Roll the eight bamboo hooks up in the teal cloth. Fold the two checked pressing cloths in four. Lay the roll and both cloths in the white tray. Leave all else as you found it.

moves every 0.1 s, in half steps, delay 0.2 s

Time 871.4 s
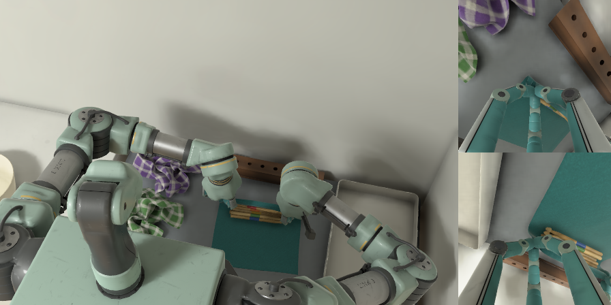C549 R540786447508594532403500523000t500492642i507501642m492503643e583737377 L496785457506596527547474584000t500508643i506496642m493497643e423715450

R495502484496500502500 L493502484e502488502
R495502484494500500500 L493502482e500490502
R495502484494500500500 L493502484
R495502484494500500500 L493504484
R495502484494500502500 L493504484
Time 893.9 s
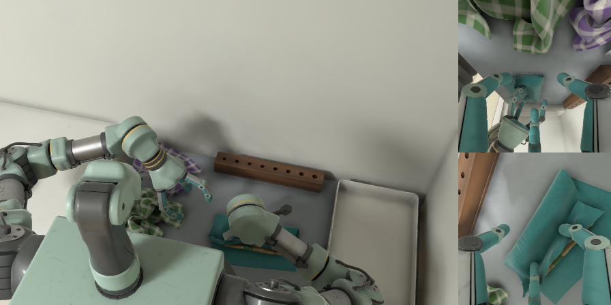C549 R514792439511589544482545412092t500446647i547526647m453527647e563761376 L475778452549586488478525594084t500550647i543475647m457475647e379735441

R497498484m498501499
R497498484i502502499
R495498484
R495498484m499501500
R495498484i501501500
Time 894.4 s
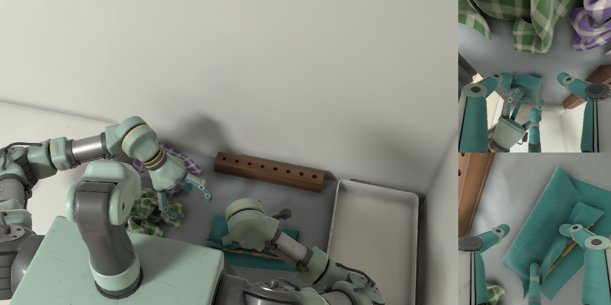C549 R513792436511589544482545412093t500446647i547527646m452527646e563762375 L475778452549586488478525594084t500550647i543475647m457475647e379735441

R497498486
R497498486
R497498486
R497498484i501501501m500500501
R497498484
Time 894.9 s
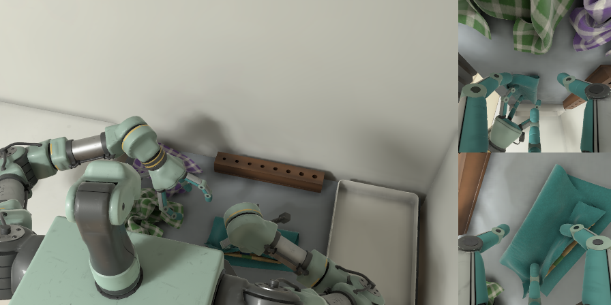C549 R513792433511589544482545412094t500446647i547527646m452528646e563762374 L475778452549586488478525594084t500550647i543475647m457475647e379735441

R497498484i500501501e496508492
R497498484
R495498484i500501500
R495498486
R495498486
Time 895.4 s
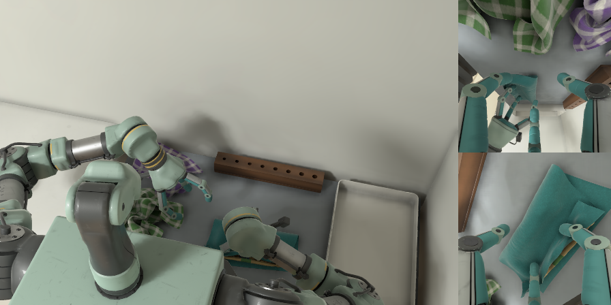C549 R512792430511589544482545412093t500446647i547527647m453527647e563763372 L475778452549586488478525594084t500550647i543475647m457475647e379735441

R497498486m500501500
R497498484m500501499
R497498484i500502500
R497498484m500501499
R497498486
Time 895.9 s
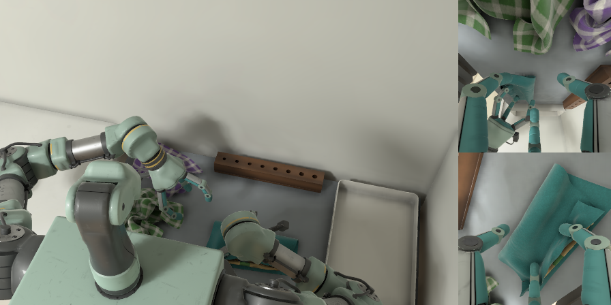C549 R511792427511589543482545412093t500446647i547526647m453527646e563764371 L475778452549586488478525594084t500550647i543475647m457475647e379735441

R497498486
R497498486m500500501
R496492490498500502500
R498484494494500502500i500503499
R498476498492500502500
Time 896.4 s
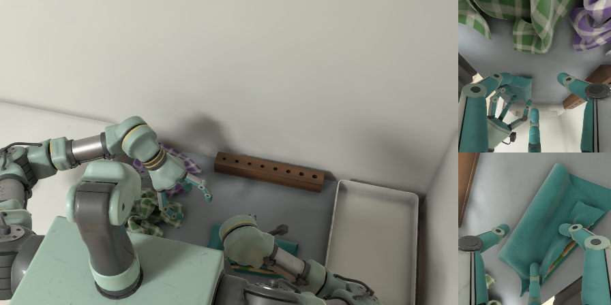C549 R511792425510590543482544412093t500446647i547527647m453527647e563764371 L475778452549586488478525594084t500550647i543475647m457475647e379735441

R500472498490500502500i500501500
R498472498490500502500i500499500e516460541
R500474498490500502500e520456539
Ri500498500e517464529
hold
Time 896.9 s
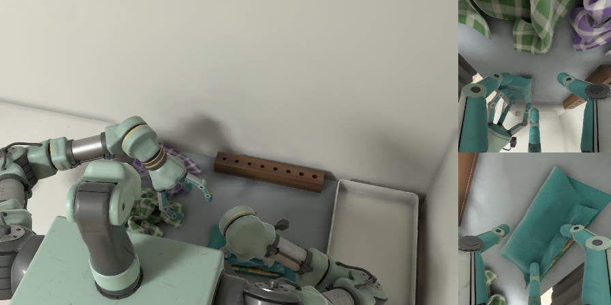C549 R511787425509592537482538410093t500446647i547528646m453527647e565758378 L475778452549586488478525594084t500550647i543475647m457475647e379735441

hold
hold
hold
R504496494498510504500t500501500i498499501m501499500e510488506 L503498480498496504500t500497499i497502499m503502499
R508496490498520508500t500505499i493496500m506496499e520474511 L508498464498490508500t500491499i489506498m511507498
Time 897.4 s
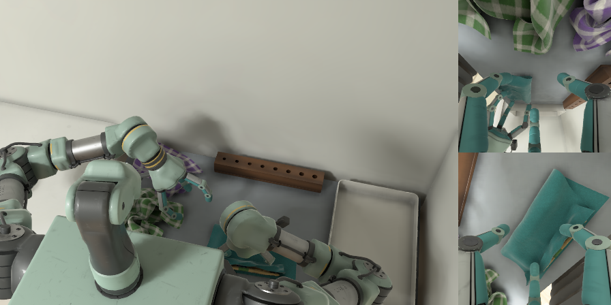C549 R511787425509593536481537409093t500446647i547527646m453527647e567755380 L475778452549586488478525594084t500550647i543475647m457475647e379735440

R513496487496530510500t500504500i496498500m504498500 L512498451496486510500t500499500i499500500m501501500
R513496485495532512500t500504500i496498500m504498500 L514498447496484510500t500490499i489506498m511506498
R513496485495532512500t500501500i498499500 L512500447496484510500t500498501i500500501m499499501
R513496487495532512500t500505499i493496499m507496499 L510502448496484510500t500494499i492505499m508504499
R513496487496532510500t500505500i497498500m504498500 L510502452496486510500t500499501i501500501m499499501
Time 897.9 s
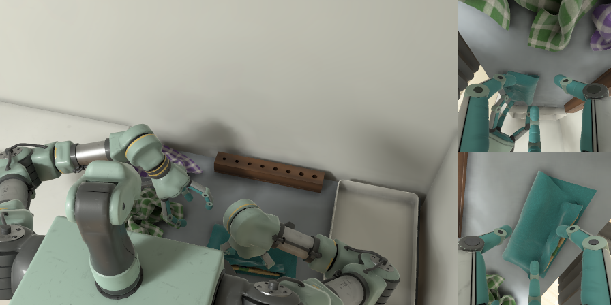C549 R513786423509594532463533413082t500451647i542524647m458524647e571750381 L477778444545589490469526591063t500541646i534480646m466481646e382736441

R513498487496532510500t500505500i496498500m504497500 L510502454495486512500t500497500i498501500m501501500
R511498486496532510500t500501500i500500501m500500501 L510502456495486512500t500496499i495503499m505503499
R511498486495532512500t500503499i494497499m505497499 L510502458496484510500t500497500i498501500m502501500
R511496488495532512500t500503500i497498500m503498500 L510504460496484510500t500495499i494503499m506504499
R511496488495532512500t500504501i496497500m504498500e510494490 L510504462496484510500t500488497i486508496m514508496
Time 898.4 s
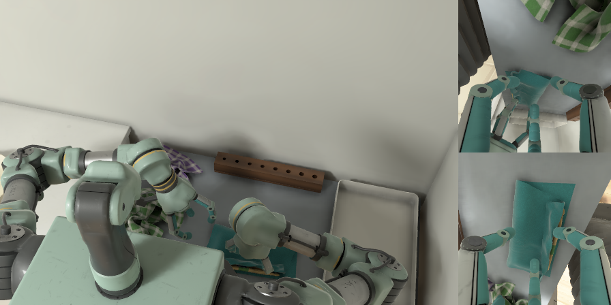C549 R516787420508596526440526424068t500457646i535520646m464521646e574748380 L479779434538592492456526586055t500536646i530483646m470482646e387738442

R509496488496532510500t500504501i497498501m503498501e508496490 L510506464496486510500t500499500i499500500m501501500
R509498488494532510500t500505500i496498500m504498500 L509504468496486510500t500493499i492505498m508505498
R509498488494530510500t500505500m504498500 L509506472496484510500t500501502i504498503m496498503
R509498488496530510500t500503499i497498499m503498499 L507508474495484512500t500497500i496502500m504502500
R509498488496530510500t500506499i493496498m507496498 L507508476498486510500t500501502i502498502m497498502
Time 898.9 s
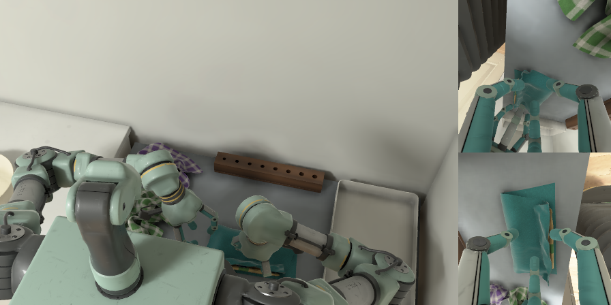C549 R518786418506597521424519438057t500463647i531518647m469518647e576746378 L481781428533594493446525580037t500528645i522487645m478487645e393739442

R508498490496528508500t500502500i499500500m501500500 L507510476498488508500t500496500i495503499m505503499
R506502490496528508500t500503500i497498500m504498500 L507512478498488506500t500488496i486508494m514508494
R506506490496528506500t500502501i499500501m501499501 L505516478498488504500t500499500i500501500m501500500
R504508490496528506500t500502500i498499500m502499500 L505518482498488504500t500496499i495503499m505503499
R506510490496526506500t500505498i494496498m506496498 L505520482498488504500t500502503i505497504m495497504
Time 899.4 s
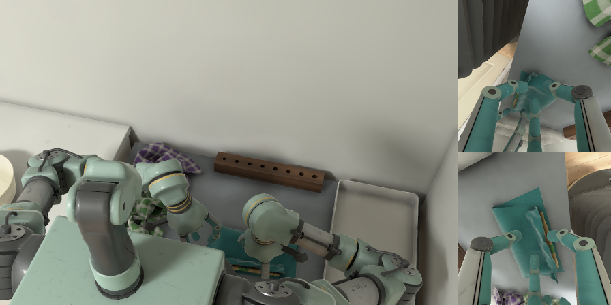C549 R520787416504598517411511456046t500468647i526515646m474515646e578744376 L483784423528596494436523574024t500523645i517491644m484491644e399741442

R506512492496526506500t500501500i500499500m501500500 L507522486498488506500t500499500i498501500m501501500
R506512492496526506500t500503499i497498499m504498499 L505522488498490506500t500491497i489506495m511506495e514506499
Rt500500501i501501501m499501501 L502516492498492504500t500500501i502498501m497499501e510498502
R500502496498510502500t500501500i498499500m501499500 Le504496502
Rt500504499i494497498m505497498 Lm492495504
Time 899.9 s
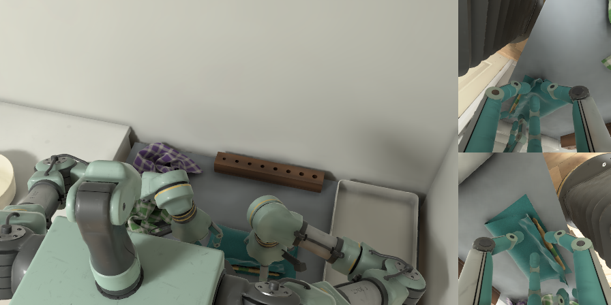C549 R521790414503599513404507471040t500471646i524514646m477514646e580745374 L484789421525597494430522568018t500519645i514492644m486492644e402743441

Rt500501500i500500501m501499500 L498498498
Rt500503499i497498499m504498499 Lt500501500
Rt500498501i504502502m496502502
R498500498498500500500i503502501 L500500498
R498502498496500500500 L500504498502500502500
R500504498494500502500 L500508498502500504500
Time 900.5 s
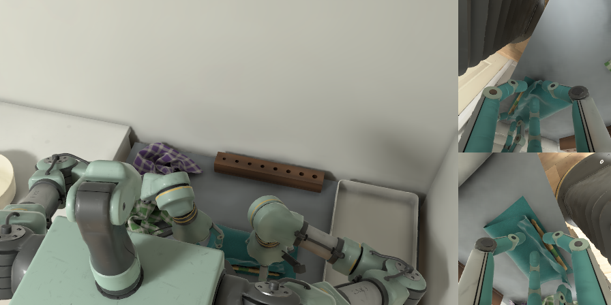C549 R521790414503599513404507472036t500473646i522513646m478513646e580745374 L484789421525597494430523568029t500523647i519488646m480488647e402743441

R500506498492500502500 L500510498502500506500
R500506498492500502500 L498510500502500506500e512488509
R500506496490500502500 L498512498502500506500e512482511
R500506496490500502500 L498512498502500506500
R500504498492500502500 L500512498502500506500
